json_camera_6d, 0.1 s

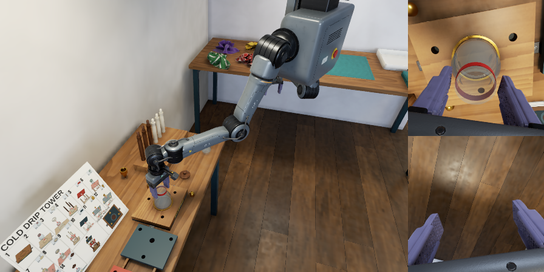R 470 -302 1841, 1 79 62, -98 13 -16, 94. L -192 240 1185, 1 78 62, -61 50 -61, 63. Base. Camera 1763, -1 -78 -62
{"right": {"position": [0.470, -0.302, 1.841], "rotation": [0.208, 0.604, -0.769, -0.978, 0.134, -0.159], "gripper": 0.094}, "left": {"position": [-0.192, 0.240, 1.185], "rotation": [0.789, 0.375, -0.486, -0.614, 0.500, -0.611], "gripper": 0.063}, "base": [0.000, 0.000, 0.000]}

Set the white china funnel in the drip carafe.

{"right": {"position": [0.470, -0.302, 1.841], "rotation": [0.208, 0.604, -0.769, -0.978, 0.134, -0.159], "gripper": 0.094}, "left": {"position": [-0.193, 0.235, 1.181], "rotation": [0.789, 0.374, -0.487, -0.614, 0.500, -0.611], "gripper": 0.080}, "base": [0.000, 0.000, 0.000]}
